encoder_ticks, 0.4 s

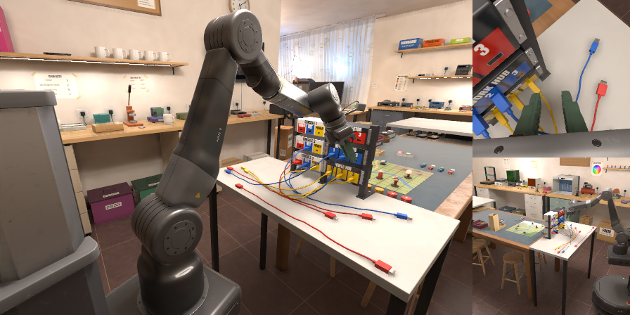R joints 12 34 75 -26 52 57, 630 -261 167, 28 -41 -87, -83 -55 0, 26. Torso joints 330. Base. Camera -196 -368 399, 78 55 -30, 58 -82 0
2186,2431,2899,1755,2641,2693,26,330,0,0,2048

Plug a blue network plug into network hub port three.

2278,2524,2866,1694,2640,2855,26,330,0,0,2048
